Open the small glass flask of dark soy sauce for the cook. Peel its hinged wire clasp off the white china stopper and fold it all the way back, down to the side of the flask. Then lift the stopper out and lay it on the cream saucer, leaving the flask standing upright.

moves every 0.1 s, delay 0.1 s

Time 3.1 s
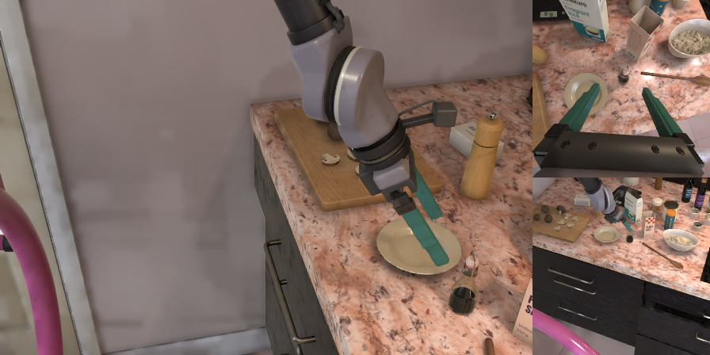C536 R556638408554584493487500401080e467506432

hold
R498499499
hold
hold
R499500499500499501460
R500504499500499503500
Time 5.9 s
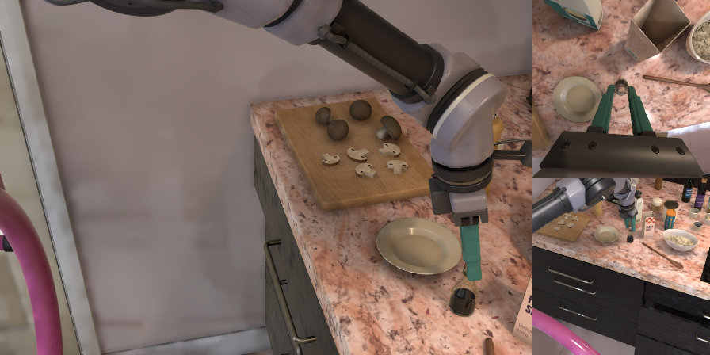C536 R567648405524597498491500400025e472534385

R499505500502500497500
R498506500501500491500
R498507499499501486500
R497507500498501484500
R496509500498500486500
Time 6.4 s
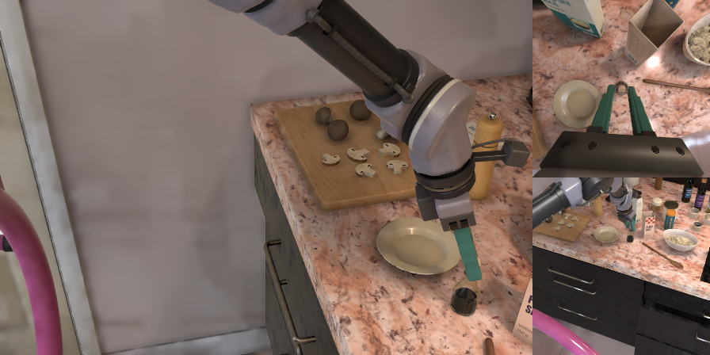C536 R568648405543590498490503401025e470525388

R495512501498500490500e511482567
R494511501499500493500e513490582
R493514501499500496500e513504590
R496505499498500494500e509514594
R498500500498500491500e505522585
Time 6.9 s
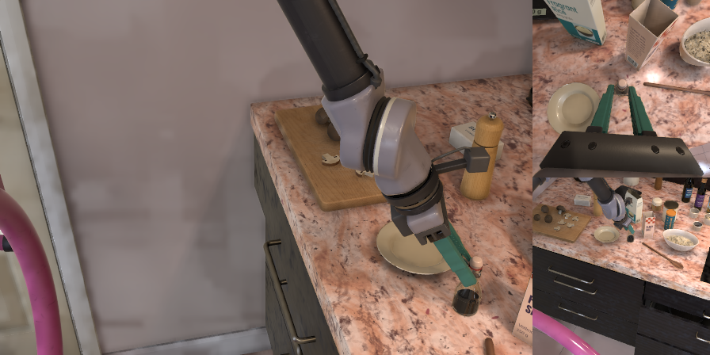C536 R566650405557582498491504400025e475520430

R499499500498501487500
R500498499498501485500e501532558
R500496499498501484500
R500495499498501486500
R499494499498500489500
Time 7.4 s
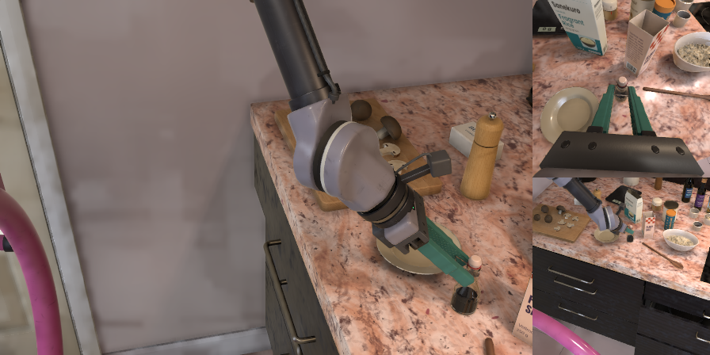C536 R566650405575566494490503401025e476535458

R499495499499500494500
R499497499
hold
hold
hold
